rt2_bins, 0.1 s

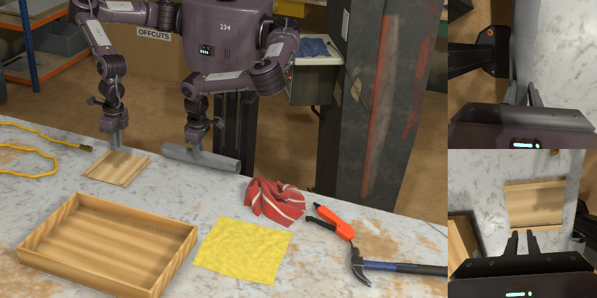R 470 -221 131, 0 0 -100, -100 0 0, 18. L 283 1 52, -10 1 -100, 99 -2 -10, 23. Base. Camera 1834 669 1114, -80 -29 -53, -37 93 3

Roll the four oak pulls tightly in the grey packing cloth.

0 128 128 128 128 128 128 213 128 128 128 128 128 128 207 128 128 128
